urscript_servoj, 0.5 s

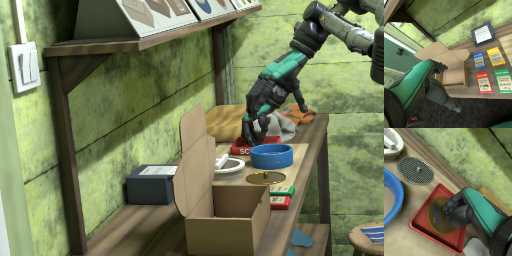R joints -5 113 -43 93 33 1 90, 388 -618 30, 2 0 -100, 94 -33 2, 3, tips 15 36 124, 21 53 125, 4 55 126, -13 49 121, -28 51 109. L joints 98 20 -80 111 57 -98 85, 459 -44 248, 0 0 -100, -100 0 0, 96, tips 15 12 123, 21 -106 124, 4 -106 125, -13 -107 122, -28 -104 102. Torso joints 242. Camera 814 1314 532, -11 -97 -21, -99 14 -8
servoj([-0.0880, 1.9749, -0.7478, 1.6229, 0.5727, 0.0153, 1.5722]) # right
rq_move(247) # right
set_thumb([0.015, 0.036, 0.124]) # right
set_index([0.021, 0.053, 0.125]) # right
set_middle([0.004, 0.055, 0.126]) # right
set_ring([-0.013, 0.049, 0.121]) # right
set_little([-0.028, 0.051, 0.109]) # right
servoj([1.7105, 0.3516, -1.4007, 1.9309, 0.9924, -1.7070, 1.4875]) # left
rq_move(0) # left
set_thumb([0.015, 0.012, 0.123]) # left
set_index([0.021, -0.106, 0.124]) # left
set_middle([0.004, -0.106, 0.125]) # left
set_ring([-0.013, -0.107, 0.122]) # left
set_little([-0.028, -0.104, 0.102]) # left
set_torso([0.242])

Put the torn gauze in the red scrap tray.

servoj([-0.0673, 2.0224, -0.7729, 1.6510, 0.5891, 0.0290, 1.5847]) # right
rq_move(229) # right
set_thumb([0.015, 0.032, 0.124]) # right
set_index([0.021, 0.056, 0.125]) # right
set_middle([0.004, 0.059, 0.126]) # right
set_ring([-0.013, 0.053, 0.121]) # right
set_little([-0.028, 0.055, 0.109]) # right
servoj([1.7109, 0.3534, -1.3999, 1.9332, 0.9929, -1.7075, 1.4878]) # left
